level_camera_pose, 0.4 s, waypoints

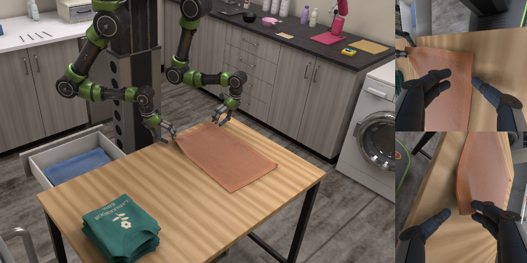R -83 993 1417, 70 69 -16, 67 -72 -19, 35, tips 0 -27 145, 12 26 147, -12 25 147. L 154 995 1581, -54 75 -38, 57 66 49, 35, tips 0 27 146, 12 -25 147, -12 -26 146. Base. Camera 1851, 3 56 83, 100 -5 0
R479748604570569484567428481035t500500500i500500500m500500500 L538749645446575462557566549035t500500500i500500500m500500500 B500500500

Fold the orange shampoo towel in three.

R476747604570569484567428481035 L541748647446575462557566549034i500501500
